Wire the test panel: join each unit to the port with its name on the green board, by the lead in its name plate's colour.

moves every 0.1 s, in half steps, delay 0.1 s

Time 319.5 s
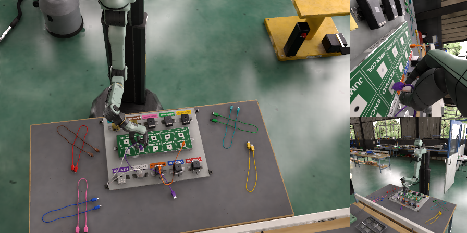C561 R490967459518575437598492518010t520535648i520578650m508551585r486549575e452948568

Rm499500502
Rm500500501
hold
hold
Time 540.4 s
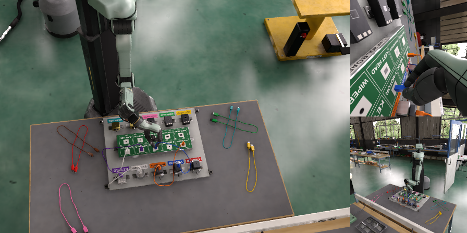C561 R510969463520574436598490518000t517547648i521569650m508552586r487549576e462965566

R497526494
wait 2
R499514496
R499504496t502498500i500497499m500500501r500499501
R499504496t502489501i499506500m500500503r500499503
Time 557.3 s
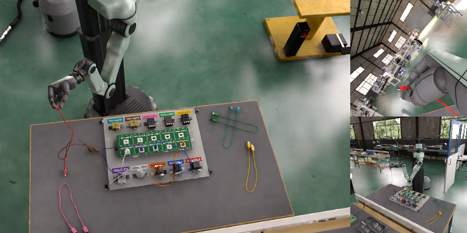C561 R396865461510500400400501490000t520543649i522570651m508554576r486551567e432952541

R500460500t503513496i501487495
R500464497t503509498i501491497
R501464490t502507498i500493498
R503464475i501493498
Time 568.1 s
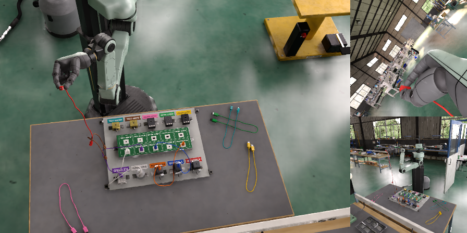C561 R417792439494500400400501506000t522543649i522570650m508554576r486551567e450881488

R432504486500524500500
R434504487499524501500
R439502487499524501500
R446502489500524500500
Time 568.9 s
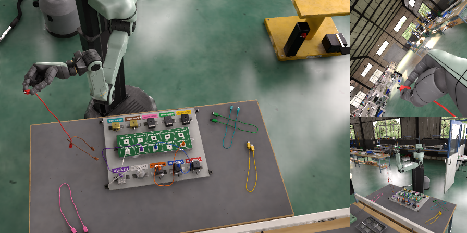C561 R389793434458500409409500542000t522543649i522570650m508554576r486551567e443882489

R490500496500516500500
R496500499500510500500
R497498500
hold
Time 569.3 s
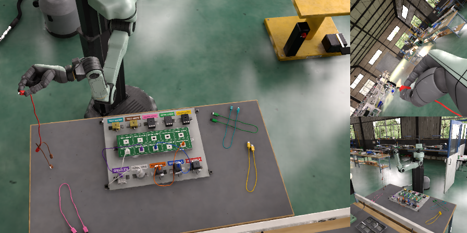C561 R385793433447501415415500553000t522543649i522570650m508554576r486551567e445880488

hold
hold
R501500501
hold
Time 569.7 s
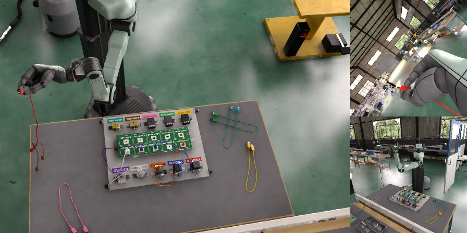C561 R385793433447501415415500553000t522543649i522570650m508554576r486551567e445880488

hold
hold
R501500501 E498500
E482500
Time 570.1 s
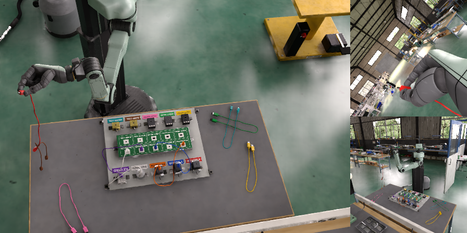C561 R385793433447501415415500553000t522543649i522570650m508554576r486551567e445880488

E452500
E419500
E392500
E381500
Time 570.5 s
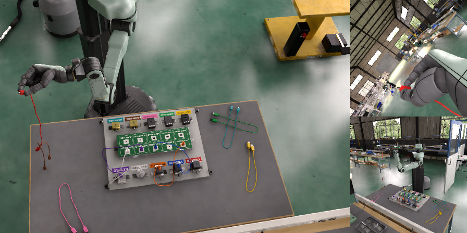C561 R385793433447501415415500553000t522543649i522570650m508554576r486551567e445880488

E387500
E410500
E445500
hold
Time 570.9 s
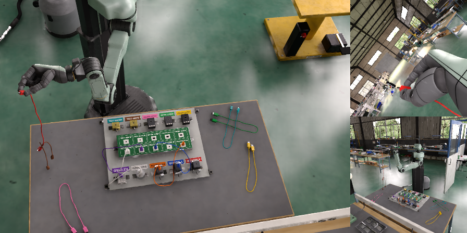C561 R385793433447501415415500553000t522543649i522570650m508554576r486551567e445880488

hold
hold
hold
hold
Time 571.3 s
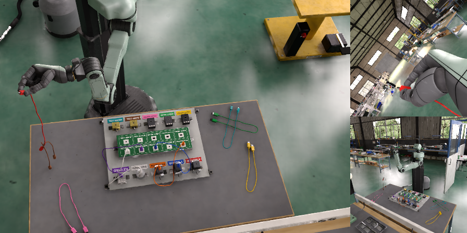C561 R385793433447501415415500553000t522543649i522570650m508554576r486551567e445880488

hold
hold
hold
hold
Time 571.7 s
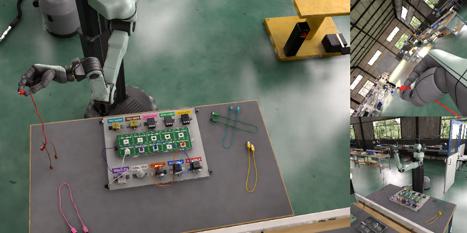C561 R385793433447501415415500553000t522543649i522570650m508554576r486551567e445880488

hold
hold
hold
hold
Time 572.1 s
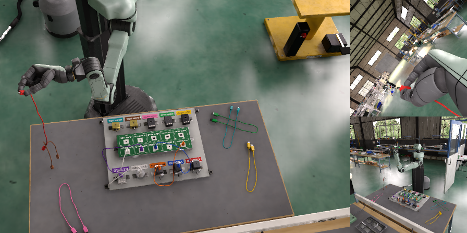C561 R385793433447501415415500553000t522543649i522570650m508554576r486551567e445880488

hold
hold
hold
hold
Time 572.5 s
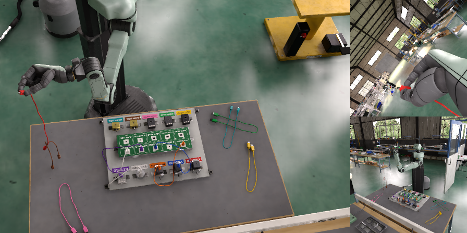C561 R385793433447501415415500553000t522543649i522570650m508554576r486551567e445880488

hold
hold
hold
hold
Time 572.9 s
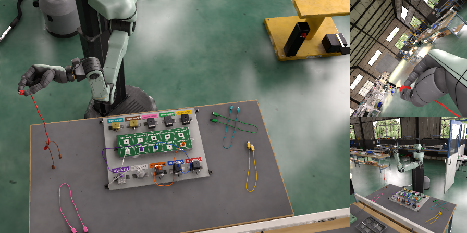C561 R385793433447501415415500553000t522543649i522570650m508554576r486551567e445880488

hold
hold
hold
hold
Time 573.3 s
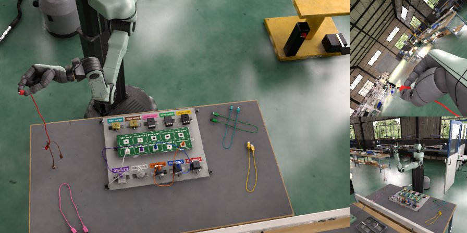C561 R385793433447501415415500553000t522543649i522570650m508554576r486551567e445880488

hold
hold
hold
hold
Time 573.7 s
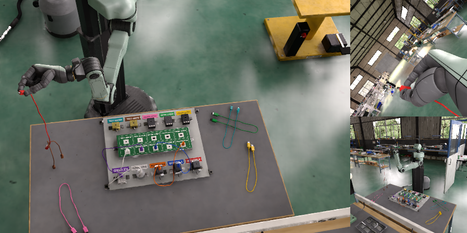C561 R385793433447501415415500553000t522543649i522570650m508554576r486551567e445880488

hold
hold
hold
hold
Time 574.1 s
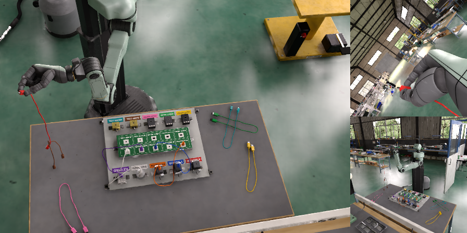C561 R385793433447501415415500553000t522543649i522570650m508554576r486551567e445880488

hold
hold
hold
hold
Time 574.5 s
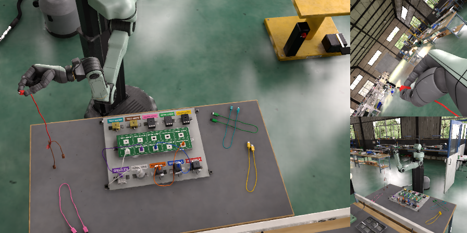C561 R385793433447501415415500553000t522543649i522570650m508554576r486551567e445880488

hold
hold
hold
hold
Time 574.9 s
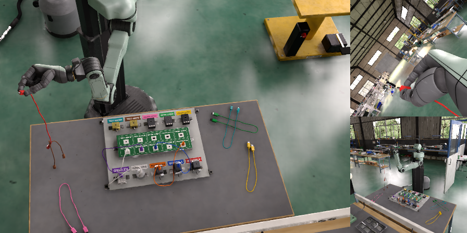C561 R385793433447501415415500553000t522543649i522570650m508554576r486551567e445880488

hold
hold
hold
R504548512
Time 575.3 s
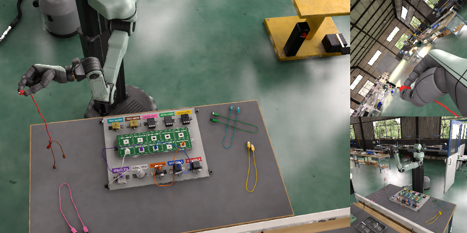C561 R385793433447501415415500553000t522543649i522570650m508554576r486551567e445880488

R505596524
R507600526
R507566526498502500500
R505482522
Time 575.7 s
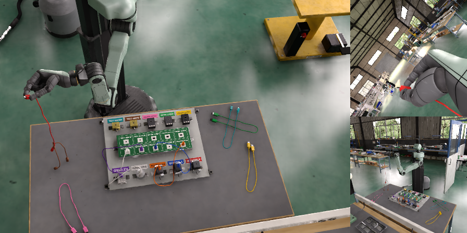C561 R386809437447500415415500553000t522543649i522570650m508554576r486551567e446896492

R503402518
R503366518
R503368518t502514496i502484494
R505456516i502483494
